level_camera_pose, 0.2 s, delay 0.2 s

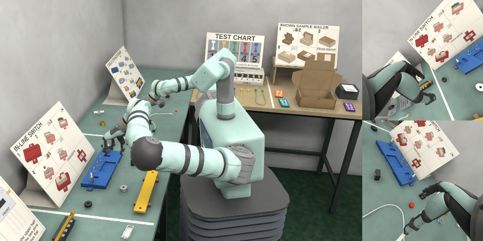R -175 835 1542, 0 100 0, -98 0 -18, 81, tips 13 -10 103, 18 89 104, 3 90 105. L -227 713 1089, -1 100 0, 100 1 7, 29, tips 13 -10 105, 13 -66 105, 5 -36 63. Base. Camera 970, 1 47 88, 100 -3 0
R456709636500600500402500482081t500500500i500500500m500500500 L443678522499600500600501507029t500500500i500500500m500500500 B500500500

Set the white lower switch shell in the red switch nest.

L450697507500600500600500493023t500497500i500504500
